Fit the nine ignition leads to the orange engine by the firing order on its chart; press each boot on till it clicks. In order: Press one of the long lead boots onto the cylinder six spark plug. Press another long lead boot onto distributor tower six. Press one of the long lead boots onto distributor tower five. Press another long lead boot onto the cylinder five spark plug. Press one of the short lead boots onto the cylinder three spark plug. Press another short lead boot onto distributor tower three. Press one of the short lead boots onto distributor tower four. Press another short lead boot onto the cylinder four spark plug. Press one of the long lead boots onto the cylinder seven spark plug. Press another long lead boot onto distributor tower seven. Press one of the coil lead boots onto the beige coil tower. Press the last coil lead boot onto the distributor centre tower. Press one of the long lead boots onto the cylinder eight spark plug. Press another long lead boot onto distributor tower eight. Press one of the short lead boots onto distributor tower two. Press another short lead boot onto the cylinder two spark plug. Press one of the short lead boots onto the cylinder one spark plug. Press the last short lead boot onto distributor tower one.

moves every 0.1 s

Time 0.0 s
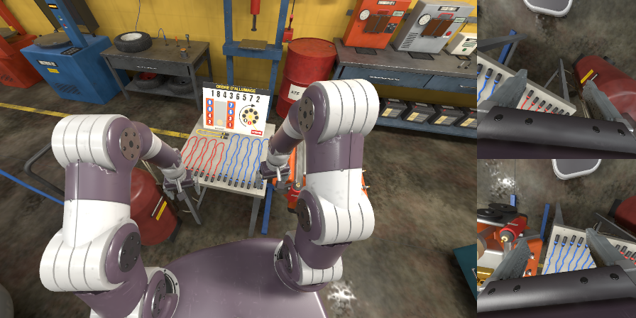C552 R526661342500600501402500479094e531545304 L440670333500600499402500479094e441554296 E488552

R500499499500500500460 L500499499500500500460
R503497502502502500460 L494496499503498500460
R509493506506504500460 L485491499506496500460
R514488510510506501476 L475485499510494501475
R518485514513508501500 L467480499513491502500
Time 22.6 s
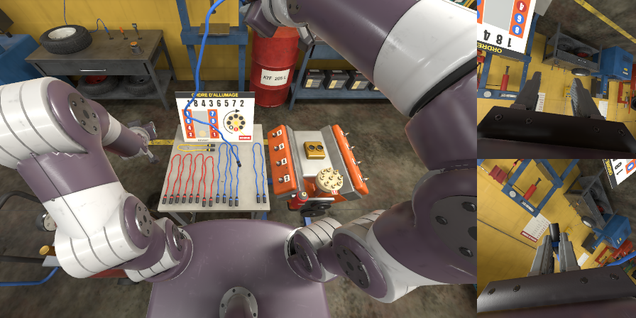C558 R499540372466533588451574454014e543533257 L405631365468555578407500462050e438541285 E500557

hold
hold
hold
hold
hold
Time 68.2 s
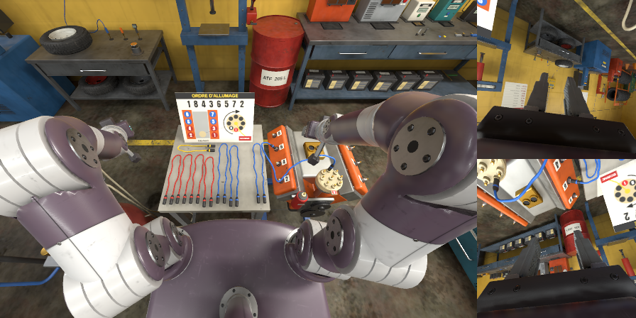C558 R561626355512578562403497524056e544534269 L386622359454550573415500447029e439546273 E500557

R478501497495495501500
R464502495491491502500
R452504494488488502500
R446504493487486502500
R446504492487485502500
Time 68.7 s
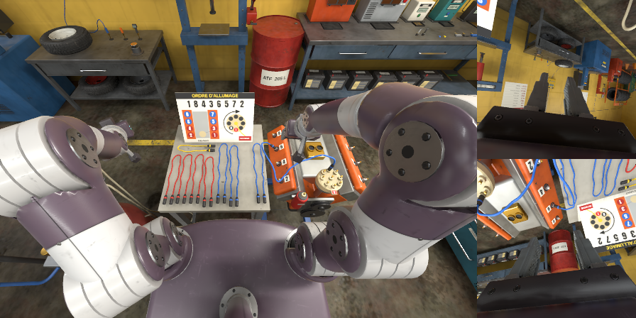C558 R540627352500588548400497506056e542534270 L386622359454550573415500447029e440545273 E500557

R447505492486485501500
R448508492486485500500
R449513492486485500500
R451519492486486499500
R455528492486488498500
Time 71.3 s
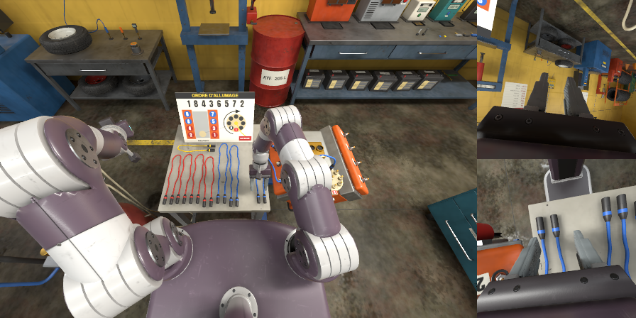C558 R519709337501590456400500497056e525594335 L386622358454550573415500447029e440545273 E500557

R502500500
R503500500
hold
hold
R500508494500500500468
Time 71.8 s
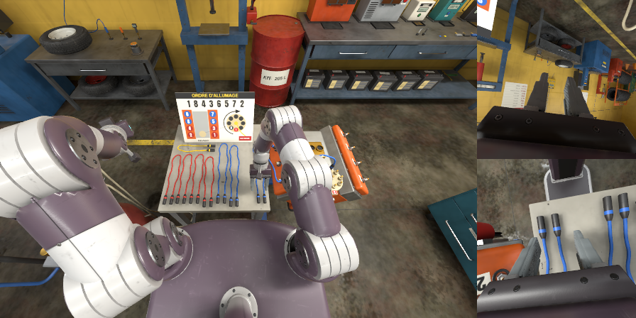C558 R520710337501590457400500497056e525594336 L386622358454550573415500447029e440545273 E500557

R500517490
R501521488
R501521489500500500500
R501518490
R501515491
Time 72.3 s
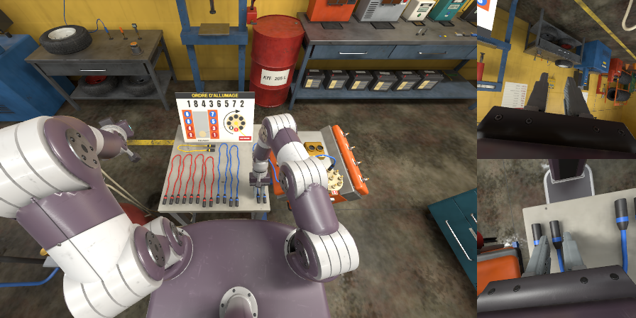C558 R520720332501590456400500497024e524602337 L386622358454550573415500447029e440545273 E500557

R501512492
R501510494
R501507496
R501507496500500500476
hold
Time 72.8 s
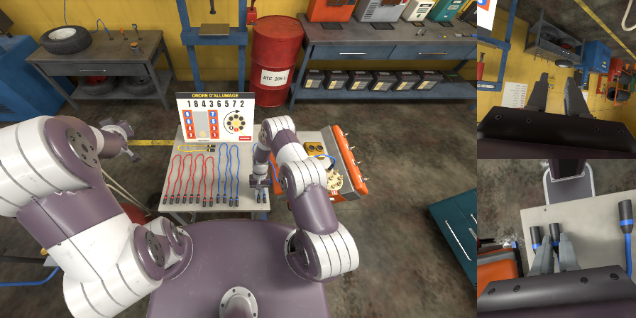C558 R520722332501590457400500497014e524604337 L386622359454550573415500447029e440545274 E500557

R501500500500500500500
hold
hold
R501500499500500500510
hold
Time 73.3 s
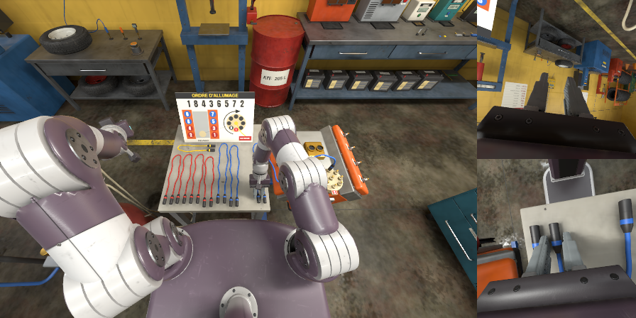C558 R520722331501590457400500497024e524604337 L386622359454550573415500447029e440545273 E500557

R501500499500500500491
R501500499500500500505
hold
hold
hold
hold
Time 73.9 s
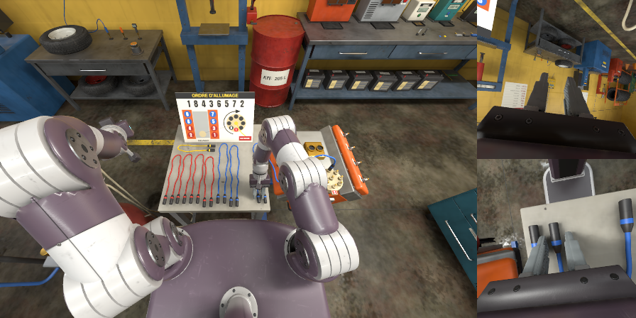C558 R520722331501590457400500497029e524604337 L386622359454550573415500447029e440545273 E500557

R500494501
R500486505
R500478509
R501474512500500500527
R501475511
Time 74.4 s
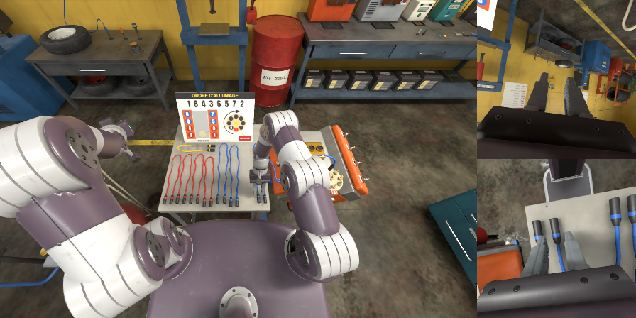C558 R519716334501590457400500497030e525597336 L386622358454550573415500447029e440545273 E500557

R500480508
R500488505
R501495501
hold
R500499499
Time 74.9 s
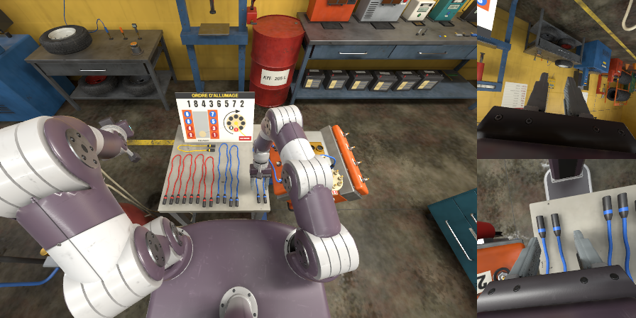C558 R520709338501590457400500497057e525593335 L386622358454550573415500447029e440545273 E500557

hold
hold
R501509494500500500469
R502518490
R502522488
